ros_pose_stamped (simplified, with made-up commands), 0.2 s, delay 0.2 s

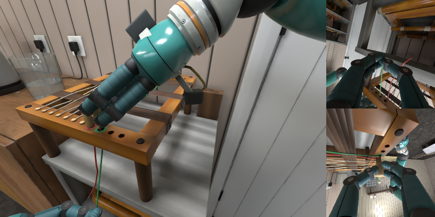R 347 146 179, -20 75 -63, -97 -22 5, 6, tips 0 -13 146, 12 10 147, -12 11 146. L 280 169 -16, 61 -74 -30, 71 67 -22, 0, tips 0 4 146, 12 -2 147, -12 -3 147. Base. Head 12 30. Camera 194 19 279, 85 18 -50, 21 -98 0
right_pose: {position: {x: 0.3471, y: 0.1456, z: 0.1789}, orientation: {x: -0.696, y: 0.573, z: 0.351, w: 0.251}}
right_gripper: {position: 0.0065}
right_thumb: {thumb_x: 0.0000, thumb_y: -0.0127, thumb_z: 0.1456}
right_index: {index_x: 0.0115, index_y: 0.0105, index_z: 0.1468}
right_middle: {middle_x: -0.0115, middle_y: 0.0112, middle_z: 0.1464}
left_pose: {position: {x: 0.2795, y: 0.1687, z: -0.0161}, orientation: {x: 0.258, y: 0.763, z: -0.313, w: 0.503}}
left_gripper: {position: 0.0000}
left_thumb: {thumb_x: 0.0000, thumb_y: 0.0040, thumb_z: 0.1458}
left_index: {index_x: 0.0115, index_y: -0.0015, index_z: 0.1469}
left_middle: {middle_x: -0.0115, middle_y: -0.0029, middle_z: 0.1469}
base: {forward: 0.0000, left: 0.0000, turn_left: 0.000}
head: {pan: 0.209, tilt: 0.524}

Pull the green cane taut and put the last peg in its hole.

right_pose: {position: {x: 0.3470, y: 0.1462, z: 0.1725}, orientation: {x: -0.696, y: 0.573, z: 0.351, w: 0.251}}
right_gripper: {position: 0.0000}
right_thumb: {thumb_x: 0.0000, thumb_y: 0.0069, thumb_z: 0.1350}
right_index: {index_x: 0.0115, index_y: -0.0042, index_z: 0.1397}
right_middle: {middle_x: -0.0115, middle_y: -0.0050, middle_z: 0.1383}
left_pose: {position: {x: 0.2779, y: 0.1691, z: -0.0181}, orientation: {x: 0.258, y: 0.765, z: -0.313, w: 0.500}}
left_thumb: {thumb_x: 0.0000, thumb_y: -0.0077, thumb_z: 0.1399}
left_index: {index_x: 0.0115, index_y: 0.0072, index_z: 0.1430}
left_middle: {middle_x: -0.0115, middle_y: 0.0061, middle_z: 0.1428}
